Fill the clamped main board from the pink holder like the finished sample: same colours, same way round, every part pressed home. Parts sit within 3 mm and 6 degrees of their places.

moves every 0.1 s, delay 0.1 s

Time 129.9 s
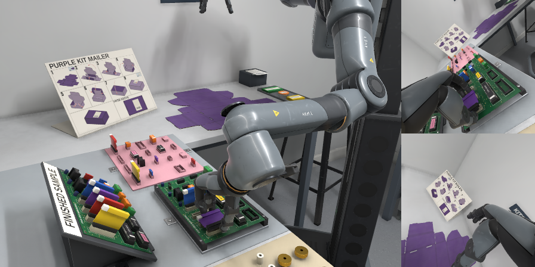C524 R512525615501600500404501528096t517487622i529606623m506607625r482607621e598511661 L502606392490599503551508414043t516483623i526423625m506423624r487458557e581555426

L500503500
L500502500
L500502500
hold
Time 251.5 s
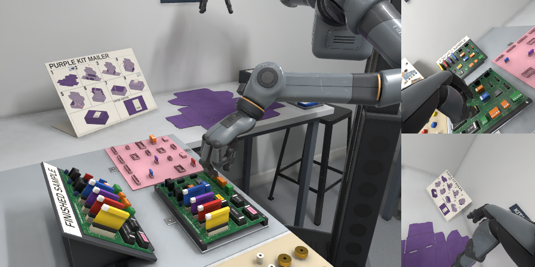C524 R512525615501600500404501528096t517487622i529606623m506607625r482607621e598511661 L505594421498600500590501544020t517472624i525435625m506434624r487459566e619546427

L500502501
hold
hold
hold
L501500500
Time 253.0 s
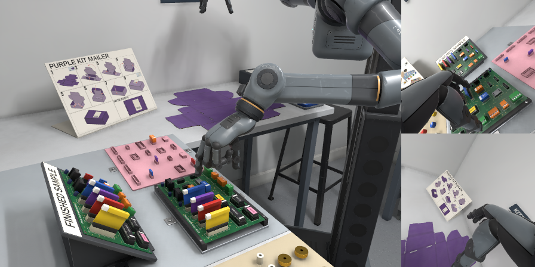C524 R512525615501600500404501528096t517487622i529606623m506607625r482607621e598511661 L505595421498600500590501544058t517504624i528401625m506457587r487459566e619546427

Lm500500494
hold
hold
hold
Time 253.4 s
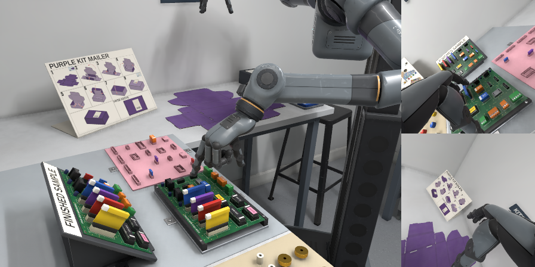C524 R512525615501600500404501528096t517487622i529606623m506607625r482607621e598511661 L505595421498600500590501544070t517513622i529395624m506456575r487459566e619546427

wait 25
Le500508506
Le499523518
L500500501e497534527
L499501502e494537532
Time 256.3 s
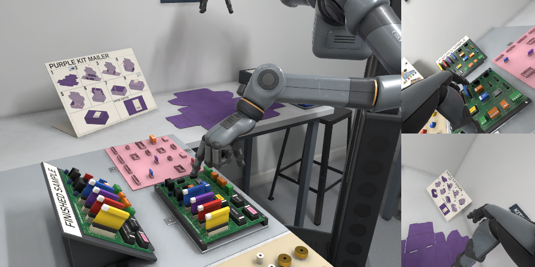C524 R512525615501600500404501528096t517487622i529606623m506607625r482607621e598511661 L505595421498600500590501544070t517513622i529395624m506456575r487459566e619551431

Le491535534
Le488533535
L500500501e485530536
L500500502e483527536
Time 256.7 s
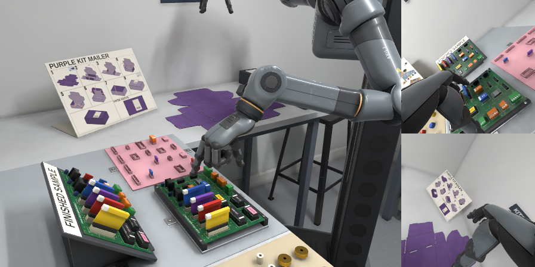C524 R512526615501600500404501528096t517487622i529606623m506607625r482607621e598511661 L505595421498600500590502545070t517513622i529395624m506456575r487459566e615566445

L500500502500501499500e487516524
hold
L500500499500500500500
hold
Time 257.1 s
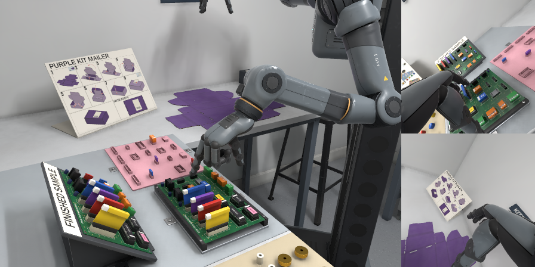C524 R512525615501600500404501528096t517487622i529606623m506607625r482607621e598511661 L505595421499600500590501544070t517513622i529395624m506456575r487459566e610573455

hold
hold
hold
hold
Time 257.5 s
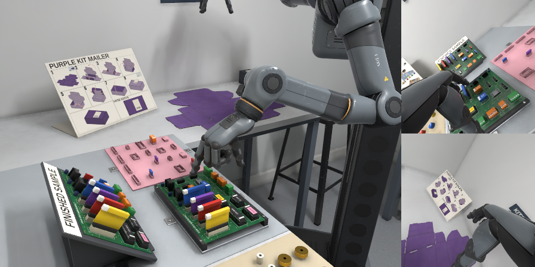C524 R512525615501600500404501528096t517487622i529606623m506607625r482607621e598511661 L505595421498600500590501544070t517513622i529395624m506456575r487459566e611573455

L493497505500497500500t500492502i500502501
L485494510500494501500t500487501i499507501
L480495514500492501500t500483501i499511501
L478497516500491501500t500488500i499512500
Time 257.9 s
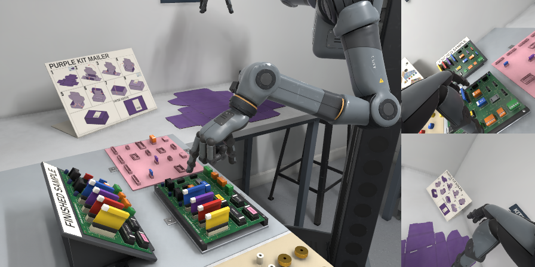C524 R512525615501600500404501528096t517487622i529606623m506607625r482607621e598511661 L501593423497600500587502549058t517503624i528400625m506456575r487459566e607574456

L477499516500490501500t500488500i499511500
L477500516500491501500t500487500i499512500
L477501516500491502500t500488500i499512500
L478501515500490502500t500489500i499512500
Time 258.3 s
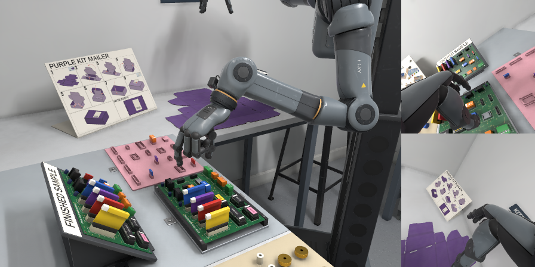C524 R512525615501600500404501528096t517487622i529606623m506607625r482607621e598511661 L491593430496600500579503561035t517487624i527415625m506456575r487459566e597578459

L478502515499490502500t500492500i499512500
L477503516499491501500t500493500i499512500
L477504516500491501500t500493500i499512500
L478504516500491502500t500492500i499511500
